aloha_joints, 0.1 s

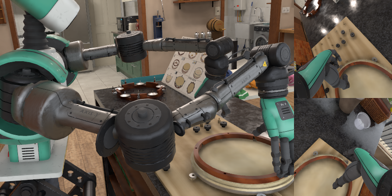R joints 82 44 -61 76 63 -110 102, 573 -301 109, -7 41 -91, 16 -90 -41, 96, tips 15 -12 123, 21 106 124, 4 106 125, -13 107 122, -28 104 102. L joints 104 -7 -95 49 95 -103 153, 539 -80 108, 5 -39 -92, 14 -91 39, 31, tips 16 -15 108, 16 -79 108, 6 -43 74, -10 -40 66, -21 -39 59. Torso joints 278. Base. Camera 193 -840 444, 16 94 -30, 98 -19 -6
[1.812, -0.129, -1.664, 0.850, 1.655, -1.804, 2.678, 0.32, 0.016, -0.015, 0.108, 0.016, -0.079, 0.108, 0.006, -0.043, 0.074, -0.010, -0.040, 0.066, -0.021, -0.039, 0.059, 1.437, 0.769, -1.056, 1.319, 1.091, -1.926, 1.788, 1.00, 0.015, -0.012, 0.123, 0.021, 0.106, 0.124, 0.004, 0.106, 0.125, -0.013, 0.107, 0.122, -0.028, 0.104, 0.102, 0.278, 0.000, 0.000, 0.000]

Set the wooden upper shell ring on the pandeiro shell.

[1.802, -0.174, -1.654, 0.786, 1.645, -1.791, 2.673, 0.32, 0.016, -0.015, 0.107, 0.016, -0.078, 0.108, 0.006, -0.043, 0.074, -0.010, -0.040, 0.066, -0.021, -0.039, 0.059, 1.442, 0.749, -1.057, 1.289, 1.087, -1.925, 1.796, 1.00, 0.015, -0.012, 0.123, 0.021, 0.106, 0.124, 0.004, 0.106, 0.125, -0.013, 0.107, 0.122, -0.028, 0.104, 0.102, 0.278, 0.000, 0.000, 0.000]
